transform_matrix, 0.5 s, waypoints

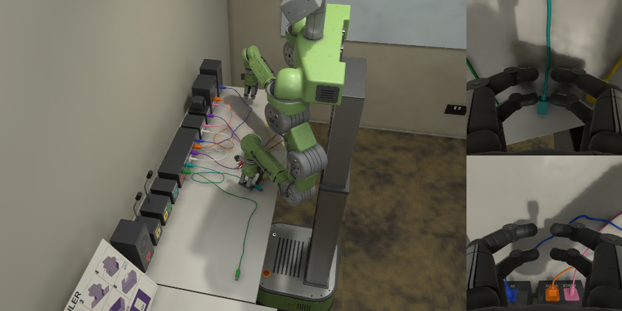R 355 -521 926, 0 0 -100, -1 100 0, 14, tips 19 -15 131, 18 15 131, -18 15 131, -18 -15 131. L 235 45 855, 0 0 -100, -42 -91 0, 13, tips 19 15 130, 18 -15 131, -18 -15 130, -18 15 131. Base. Camera -31 1261 2249, 20 -69 -70, -97 -24 -4
right matrix: -1.000 -0.008 0.005 0.355 -0.008 1.000 -0.004 -0.521 -0.005 -0.004 -1.000 0.926; gripper: 0.014; thumb: 0.019 -0.015 0.131; index: 0.018 0.015 0.131; middle: -0.018 0.015 0.131; ring: -0.018 -0.015 0.131
left matrix: 0.907 -0.421 0.004 0.235 -0.421 -0.907 0.004 0.045 0.002 -0.005 -1.000 0.855; gripper: 0.013; thumb: 0.019 0.015 0.130; index: 0.018 -0.015 0.131; middle: -0.018 -0.015 0.130; ring: -0.018 0.015 0.131
base: 0.000 0.000 0.000

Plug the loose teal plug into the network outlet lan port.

right matrix: -1.000 -0.007 0.005 0.356 -0.007 1.000 -0.003 -0.522 -0.005 -0.003 -1.000 0.925; gripper: 0.015; thumb: 0.019 -0.015 0.130; index: 0.018 0.015 0.130; middle: -0.018 0.015 0.130; ring: -0.018 -0.015 0.130
left matrix: 0.906 -0.422 0.004 0.233 -0.422 -0.906 0.003 0.045 0.002 -0.004 -1.000 0.849; gripper: 0.008; thumb: 0.019 0.010 0.130; index: 0.018 -0.010 0.131; middle: -0.018 -0.010 0.130; ring: -0.018 0.010 0.131
